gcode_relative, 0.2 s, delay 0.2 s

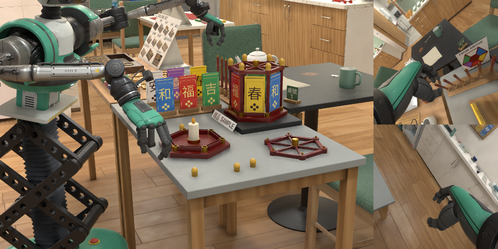R 512 -461 914, 1 -1 -100, 87 -50 2, 50, tips 15 14 124, 24 79 125, 6 80 125, -10 40 66, -22 39 59. L 534 606 1004, -1 -1 -100, -81 -59 1, 21, tips 15 -29 124, 23 -65 125, 6 -65 125, -9 -40 66, -21 -39 59. Base. Camera 830 -1666 1398, -18 93 -32, 98 18 -3

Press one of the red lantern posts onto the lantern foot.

T1 G91 G1 X0.0 Y0.0 Z0.0 A0.0 B0.0 C0.0 S50.9
T2 G91 G1 X1.3 Y12.7 Z-13.3 A-0.1 B-0.1 C2.0 S24.2
